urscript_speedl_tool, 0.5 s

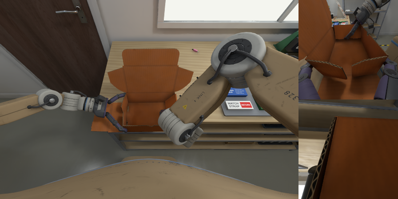R 106 553 274, -3 75 66, -100 -2 -3, 42, tips 0 -29 146, 0 30 146. L -95 533 262, 93 38 0, 0 0 -100, 126, tips 0 90 136, 0 -91 136. Base. Head 0 58. Camera 1401, 0 85 52, 100 0 0

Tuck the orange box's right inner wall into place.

speedl(in_tool([-0.007, 0.000, -0.008, 0.00, 0.00, 0.00]), a=5) # right
rq_move(196) # right
set_thumb([0.000, 0.000, 0.000]) # right
set_index([0.000, 0.000, 0.000]) # right
speedl(in_tool([0.001, 0.003, 0.001, 0.00, 0.00, 0.00]), a=5) # left
rq_move(0) # left
set_thumb([0.000, -0.007, 0.004]) # left
set_index([0.000, 0.014, 0.007]) # left
set_base([0.000, 0.000, 0.000])
set_head([0.00, 0.00])
